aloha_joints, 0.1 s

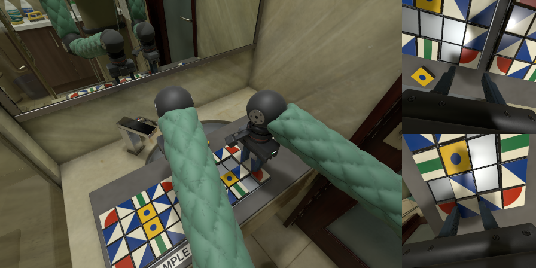R joints -6 -4 -16 110 -5 -105 104, 527 -73 40, 0 0 -100, 100 1 0, 39. L joints 6 0 -15 102 2 -107 16, 636 108 61, 0 0 -100, -1 100 0, 54. Torso joints 945. Camera 316 236 510, 61 -37 -70, -54 -84 -3
[0.099, 0.003, -0.256, 1.777, 0.030, -1.867, 0.277, 0.49, -0.109, -0.062, -0.284, 1.926, -0.096, -1.837, 1.809, 0.36, 0.945]

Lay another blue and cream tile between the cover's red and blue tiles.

[0.099, 0.003, -0.256, 1.777, 0.030, -1.867, 0.277, 0.49, -0.108, -0.063, -0.285, 1.926, -0.097, -1.839, 1.809, 0.49, 0.945]
